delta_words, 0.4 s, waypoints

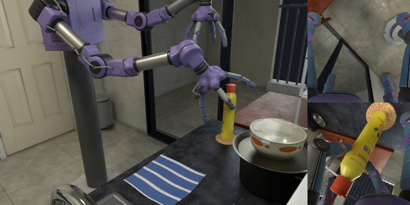R 290 396 960, 61 79 2, -3 0 100, 48, tips 0 -36 178, 117 0 177, 0 32 178, -115 0 177. L 253 204 1319, 0 100 0, -60 0 -80, 195, tips 0 110 179, 110 0 179, 0 -110 179, -110 0 179. Camera 1320, -2 37 93, 100 5 0

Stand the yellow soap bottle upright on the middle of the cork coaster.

R down 4 tipaway 0 close 15t500515493i500500500m499478490r499500500 L right 0
